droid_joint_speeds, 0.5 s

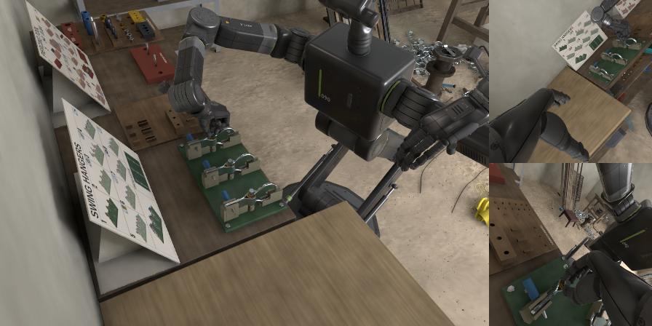R joints 120 29 -110 82 131 -112 -140, 456 -187 81, 0 0 -100, -98 -20 0, 7, tips 15 35 124, 24 56 126, 7 58 125, -10 40 66, -22 39 60. L joints 127 81 -55 108 114 -108 12, 326 367 311, 0 0 -100, -87 49 0, 96, tips 15 12 123, 21 -106 124, 4 -106 125, -13 -107 122, -28 -104 102. Torso joints 173. Base. Camera 999 546 861, -48 -52 -71, -75 67 2

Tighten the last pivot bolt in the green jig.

[0.15, 0.44, -0.17, 0.19, 0.44, 0.81, 1.36, 1.00, 0.002, 0.012, -0.003, -0.002, -0.007, -0.002, -0.001, -0.008, -0.002, 0.000, 0.000, -0.009, 0.002, 0.001, -0.009, 0.04, 0.00, -0.03, -0.01, 0.01, -0.01, 0.00, 0.00, 0.000, 0.000, 0.000, 0.000, 0.000, 0.000, 0.000, 0.000, 0.000, 0.000, 0.000, 0.000, 0.000, 0.000, 0.000, -0.004, 0.000, 0.000, 0.000]
